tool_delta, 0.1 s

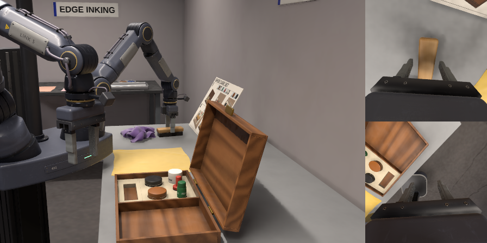R -233 292 863, 0 100 0, -49 0 -87, 59. L -58 479 1825, 0 100 -1, 33 0 -94, 68. Base. Camera 1366, 0 24 97, 100 -1 0

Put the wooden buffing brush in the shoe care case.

R500500500500500500500 L499500503500500500500 B500500500
